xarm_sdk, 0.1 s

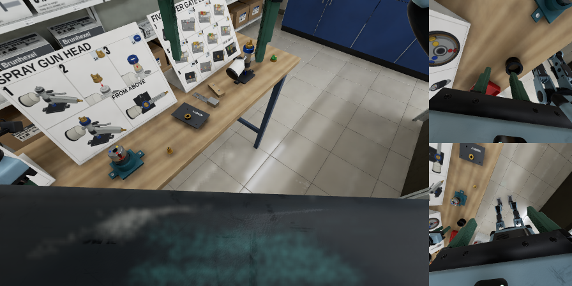R 366 7 393, 0 0 -100, 0 -100 0, 110. L 227 426 127, -14 0 -99, -19 -98 2, 41. Base. Camera 112 3 529, 56 2 -83, 4 -100 0
right.set_servo_cartesian([365.9, 7.0, 392.6, -180.0, 0.1, 0.0])
right.set_gripper_position(850)
left.set_servo_cartesian([226.8, 426.1, 127.2, 178.6, 7.9, -11.3])
left.set_gripper_position(319)
base.move(0.0, 0.0, 0.0)

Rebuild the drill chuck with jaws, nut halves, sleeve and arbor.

right.set_servo_cartesian([365.6, 6.5, 393.2, -180.0, 0.1, 0.0])
left.set_servo_cartesian([175.9, 463.2, 124.3, 180.7, 7.1, 3.7])
left.set_gripper_position(358)
